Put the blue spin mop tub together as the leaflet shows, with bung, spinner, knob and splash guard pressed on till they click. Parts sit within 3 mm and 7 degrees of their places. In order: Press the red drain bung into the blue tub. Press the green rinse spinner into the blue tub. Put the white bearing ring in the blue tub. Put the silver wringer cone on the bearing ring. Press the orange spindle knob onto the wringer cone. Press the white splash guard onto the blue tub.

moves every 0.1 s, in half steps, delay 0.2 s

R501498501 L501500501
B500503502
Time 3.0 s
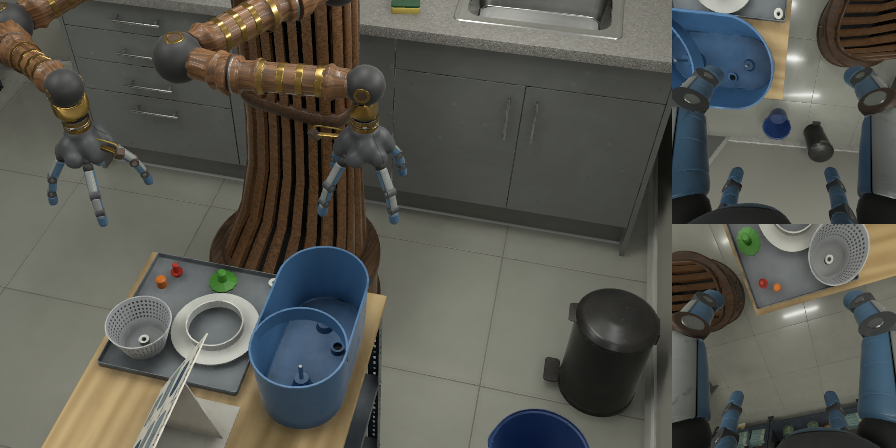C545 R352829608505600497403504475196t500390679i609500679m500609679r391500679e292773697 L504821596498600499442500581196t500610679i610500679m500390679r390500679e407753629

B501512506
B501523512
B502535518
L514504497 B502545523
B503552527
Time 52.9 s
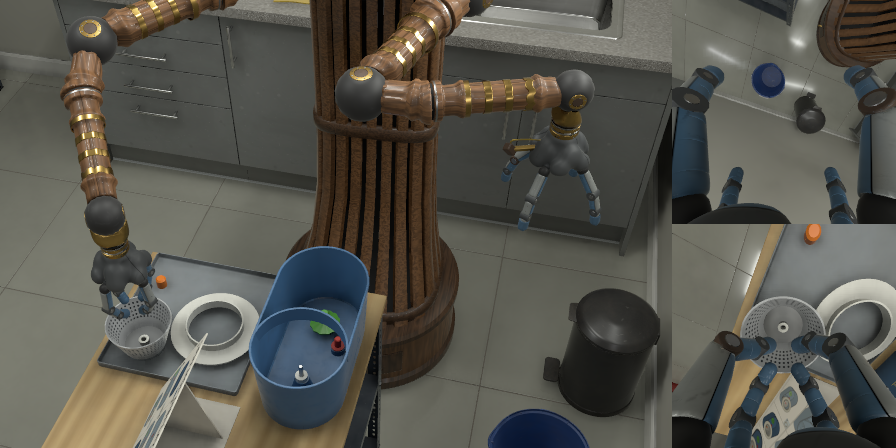C545 R372870556501600500584500446036t500472679i527500679m500528679r473500679e356755650 L606821588499600498423500564196t500610679i610500679m500390679r390500679e504754595

R504496501
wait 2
R503498503
hold
R501500501t500495500i506500500m500506500r494500500
R500504500t500489500i511500500m500511500r489500500
R500508500t500485500i516500500m500516500r484500500
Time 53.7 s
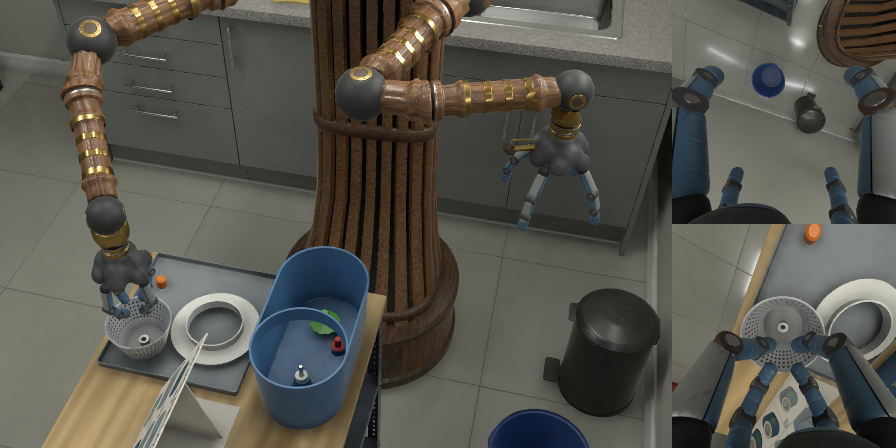C545 R372870556500600500584500446036t500472679i527500679m500528679r473500679e356755650 L606821587499600498423500564196t500610679i610500679m500390679r390500679e504754595

R501512501500502503500t500483500i518500500m500518501r482500501
R503516503t500483500i519500500m500519501r481500501
R503518503500500500500t500482500i519500500m500519500r481500500
R501518501t500482500i519500500m500518500r481500500
R501518501t500483500i519500500m500518500r481500500
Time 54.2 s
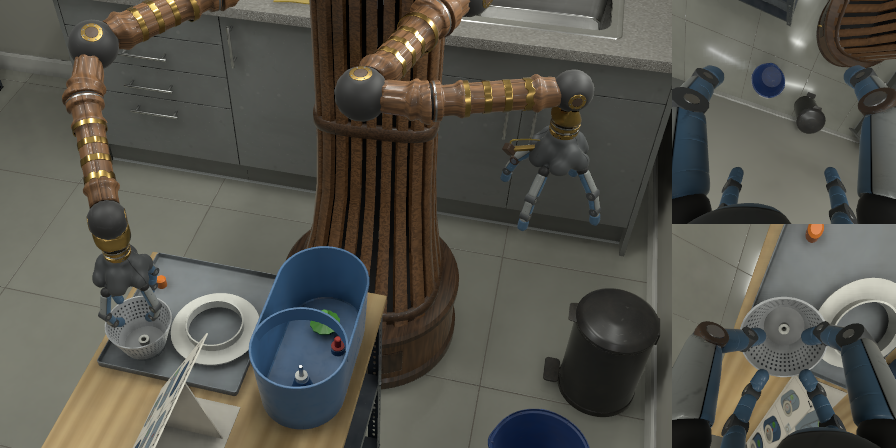C545 R372873555499600500584501446078t500451679i548500679m500548679r452500679e357757649 L606821587499600498423500564196t500610679i610500679m500390679r390500679e504754595

R503520503t500483500i518500500m500518500r482500500e510516490
R503518503t500483500i518500500m500519500r482500500e511514486
R501514501t500482499i518500499m500519499r482500499
R501512501t500485499i516500499m500516499r484500499
R501510501
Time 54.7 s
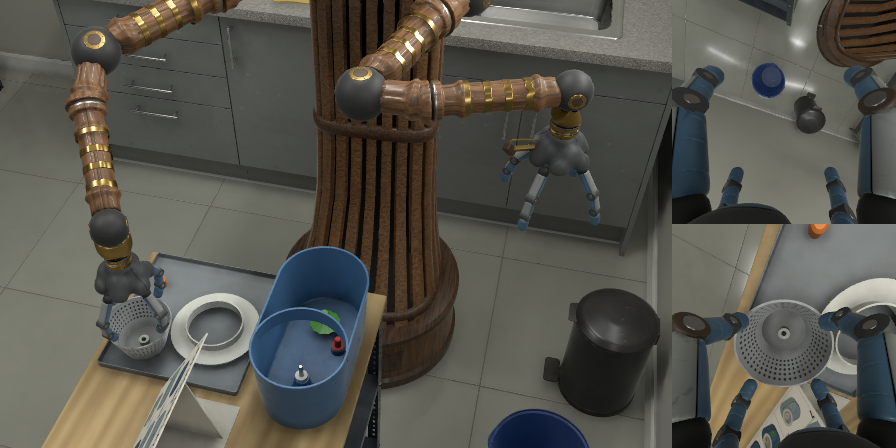C545 R371879555500600500584500446134t500423679i576500679m500576679r424500680e358761648 L606821587499600498423500564196t500610679i610500679m500390679r390500679e504754595

R503508503t500496500m500505500
R503508503i502500500
R504508501
R504508501
R501508501
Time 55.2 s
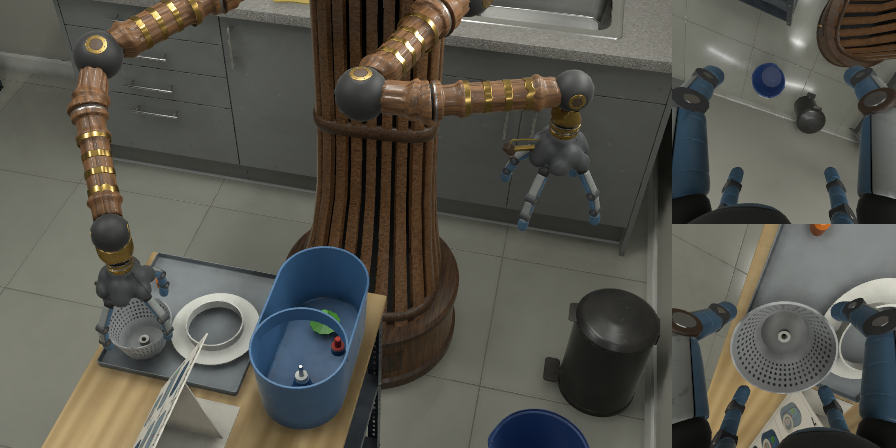C545 R371883555500600500584500446165t500408679i592500678m500592679r408500679e359763648 L606821587499600498423500564196t500610679i610500679m500390679r390500679e504754595

R501504501
R501500501
hold
hold
Rt500504500i496500500m500497500r503500500
Rt500507500i494500500m500495500r506500500
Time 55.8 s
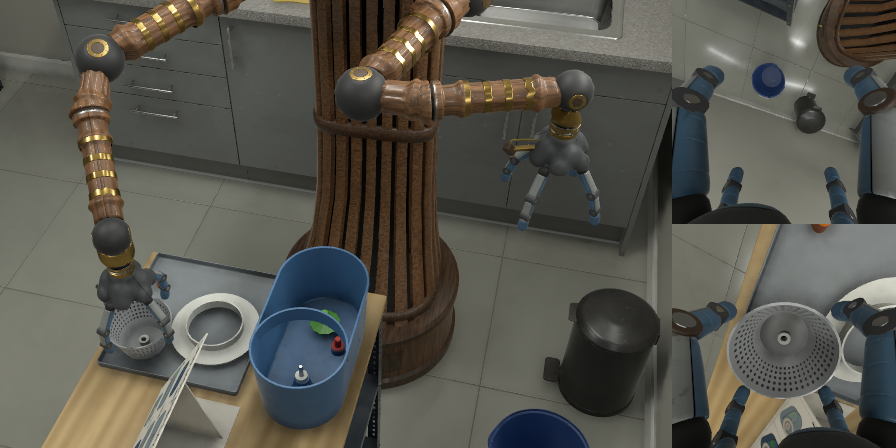C545 R371885555500600500584500446165t500408679i592500679m500592679r408500679e359765647 L606821587499600498423500564196t500610679i610500679m500390679r390500679e504754595

Rt500506500i494500500m500495500
Rt500503500i494500500m500495500r506500500
Rm500495500r505500500
Rt500501500i499500500m500499500r501500500
Rt500499501i495500501m500496501r505500501
Rt500505501i487500501m500489501r512501501
Rt500510501i480500501m500480501r520500501
Rt500512500i478501500m500479500r522501500
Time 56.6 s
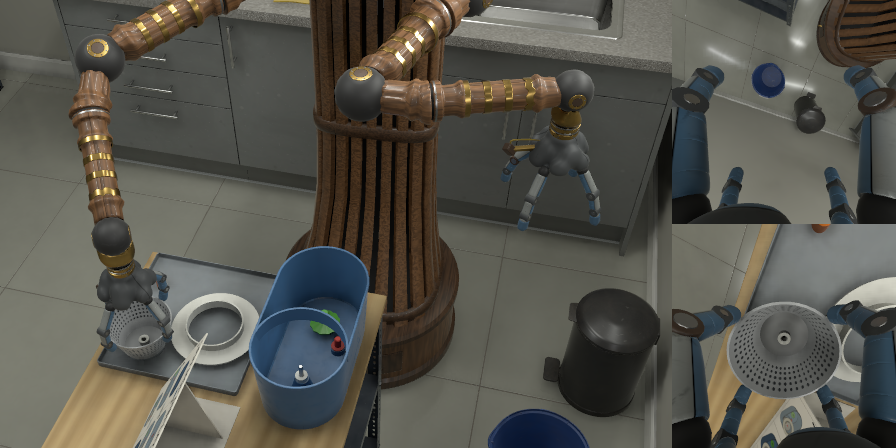C545 R371885555500600500584500446154t500413679i585500679m500587679r414499679e359765647 L606821587499600498423500564196t500610679i610500679m500390679r390500679e504754595

R503494503r522501500
R503480503
R501460501
R501434501e496464499
R509416503e496448499
R531412499e501448493
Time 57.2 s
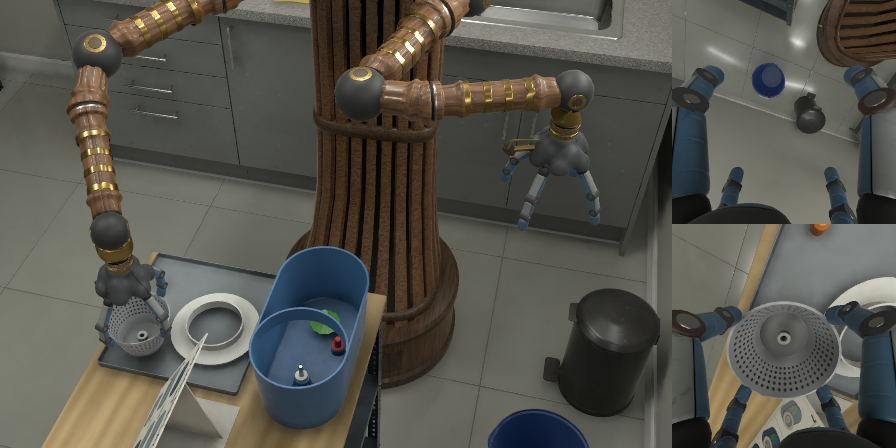C545 R371880555500600500584500446150t500415679i584499679m500584679r415499679e358763648 L606821587499600498423500564196t500610679i610500679m500390679r390500679e504754595

R558416497e505454489
R576424495e514458483
R583430494e521464473
R588434492e525464471
R588434492e529464467
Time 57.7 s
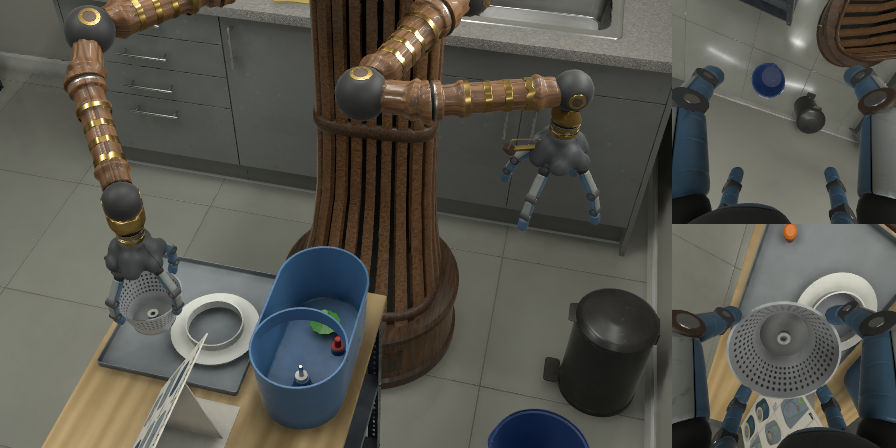C545 R384858554499600500584500446150t500415679i584499679m500584679r415499679e357747648 L606821587499600498423500564196t500610679i610500679m500390679r390500679e504753595

R588436495e529468470
R589434494e532472467
R589436491e535472467
R593442486e541476459
R594450479e548482455
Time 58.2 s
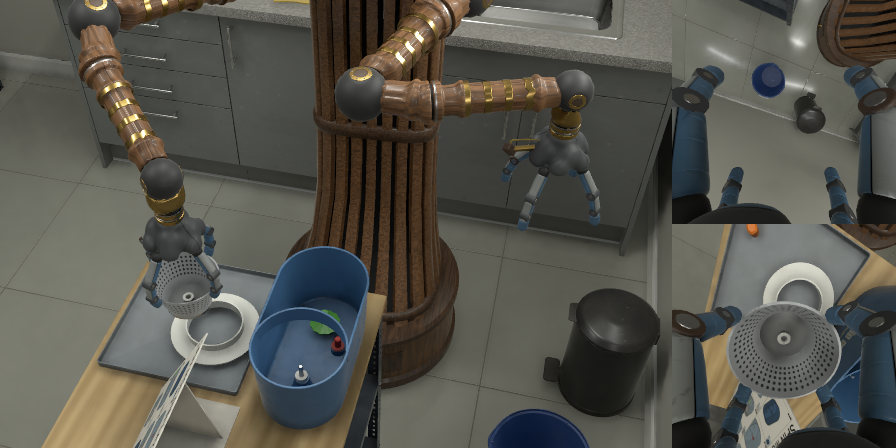C545 R408841552499600500584500446150t500415679i584499679m500584679r415499679e364736642 L606821587499600498423500564196t500610679i610500679m500390679r390500679e504754595

R596460472e555494448
R597470465e562502443
R597480459e569512439
R595494452e576522437
R591502448e582524440
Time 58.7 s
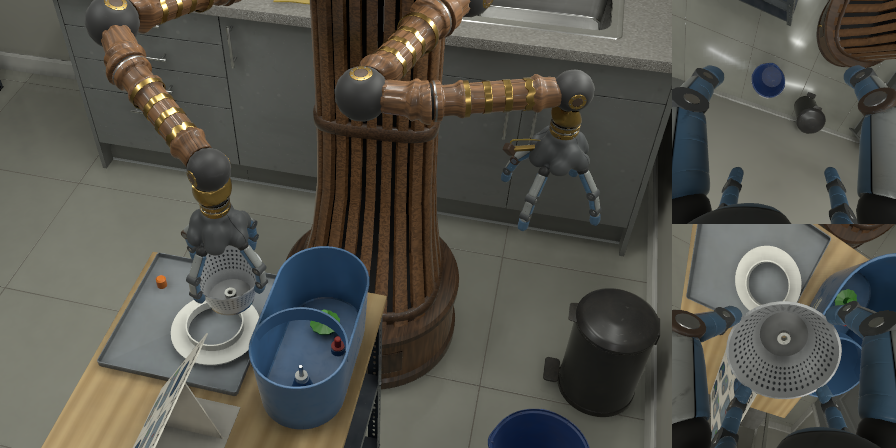C545 R434830544500600500584501446150t500415679i584499679m500584679r415499679e377730630 L606821587499600498423500564196t500610679i610500679m500390679r390500679e504754595

R588512443e589528441
R583518441
R578522444
R570520450
R553516462e573528470
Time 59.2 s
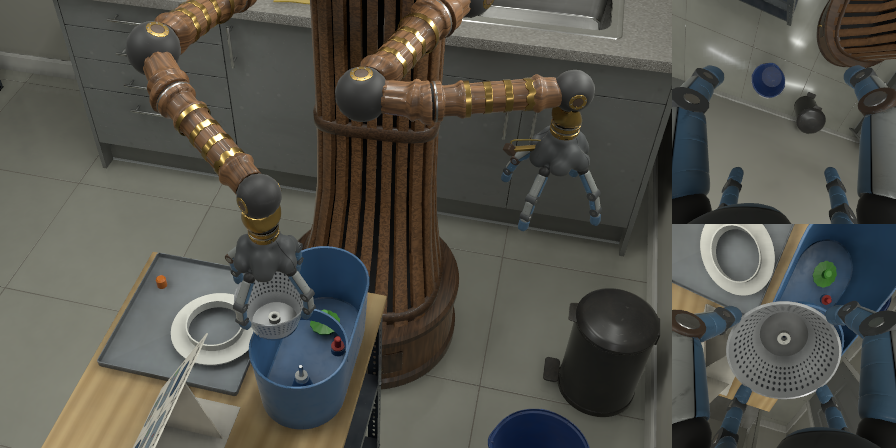C545 R458833528500600501584501446150t500415679i584499679m500584679r415499679e399737614 L607821587499600498423500564196t500610679i610500679m500390679r390500679e504754595

R536510474
R515502487
hold
R497498503
hold
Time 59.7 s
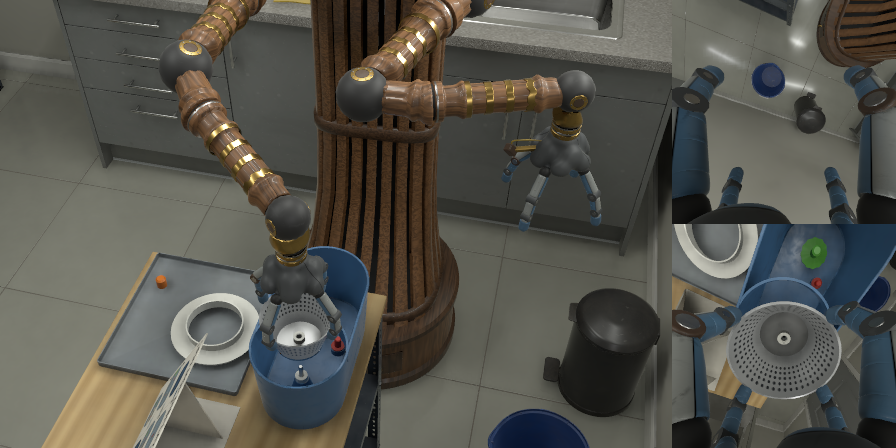C545 R469837519500600501584501446150t500415679i584499679m500584679r415499679e415743607 L607822587499600498423500564196t500610679i610500679m500390679r390500679e504754595

hold
hold
Ri479503500m499481500
R497496503
hold
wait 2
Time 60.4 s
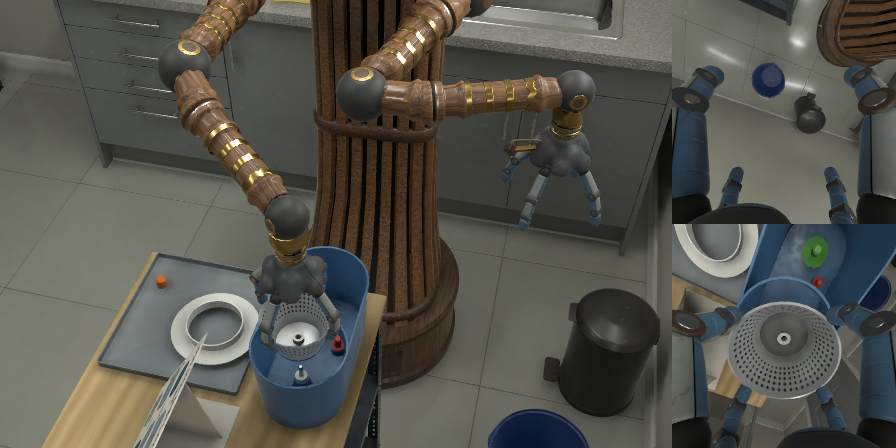C545 R468837519500600500584500446150t500415679i584500679m500585679r415499679e415743607 L607822587499600498423500564196t500610679i610500679m500390679r390500679e504754595

R502516504
R502538504
R499560504
R497570503e520548491
R499568504e521544492
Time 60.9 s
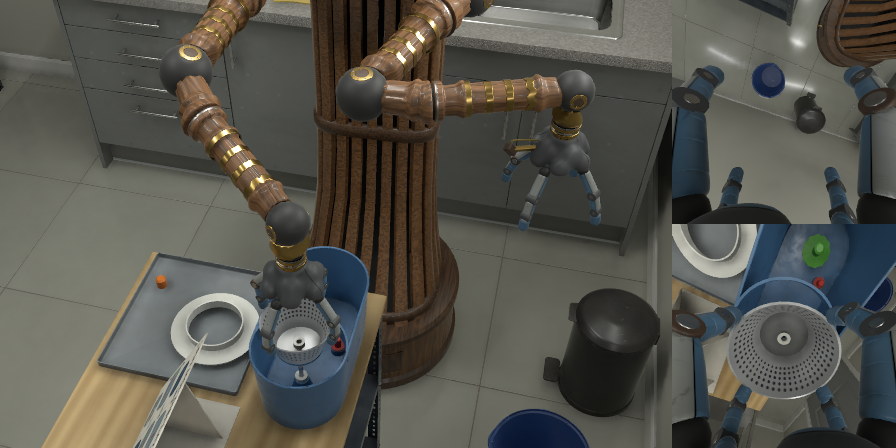C545 R468843519500600500584500446150t500415679i584500679m500585679r415499679e415746606 L607822587499600498423500564196t500610679i610500679m500390679r390500679e504754595

R500554503500500500500e520538497
R500538503
R500526503
R499522504
R499522504i479501500r522502500
